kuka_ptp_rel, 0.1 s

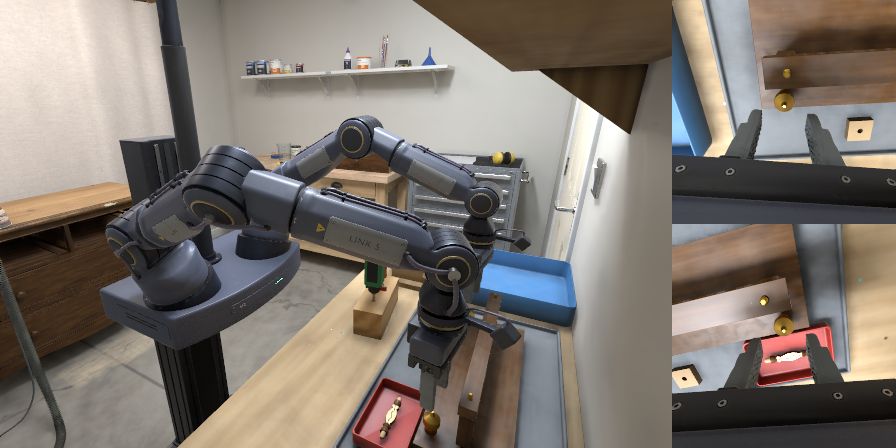R joints 1 64 18 52 -38 73 -150, 645 -152 115, 0 0 -100, -14 -99 0, 44. L joints -14 64 -25 51 2 68 173, 647 178 116, 0 0 -100, -15 -99 0, 44. Torso joints 581. Base. Camera 722 -597 542, -46 82 -33, 88 48 -1

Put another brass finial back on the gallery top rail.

R: PTP_REL {A1 0.38, A2 1.23, A3 -0.33, A4 0.16, A5 -0.33, A6 -1.47, A7 0.15}
L: PTP_REL {A1 0.46, A2 1.25, A3 0.08, A4 0.30, A5 0.22, A6 -1.61, A7 -0.09}
